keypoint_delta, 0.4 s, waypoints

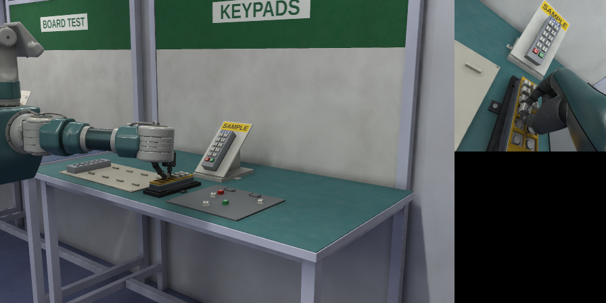R -217 418 1685, 19 95 23, 66 -30 68, 3, tips 15 34 124, 16 59 126, 7 45 62, -10 43 56, -22 42 51. Base. Camera 1300, 0 20 98, 100 0 0

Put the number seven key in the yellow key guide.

R500501500497502497503499503t500499500i500502500m500499501r500499500l501500500 B500500500
